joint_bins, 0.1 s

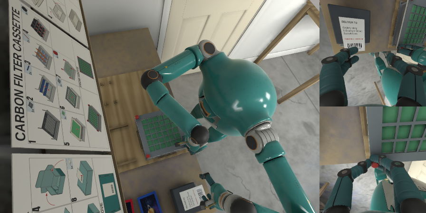R joints 123 20 -73 103 -80 91 27, 317 117 81, -7 -3 -100, -14 -99 4, 0, tips 0 -9 144, 12 1 143, -12 14 145. L joints 32 99 22 120 -57 94 -52, 370 306 186, 0 -33 -94, -14 -93 33, 67, tips 0 43 145, 12 -41 147, -12 -41 146. Torso joints 374. Base. Camera 630 203 1004, -27 -32 -91, -90 42 11

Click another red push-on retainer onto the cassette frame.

128 128 128 128 128 128 128 0 128 128 128 128 128 128 128 128 128 128 128 128 128 128 128 128 135 128 128 128 128 128 128 128 128 128 128 128 128 128
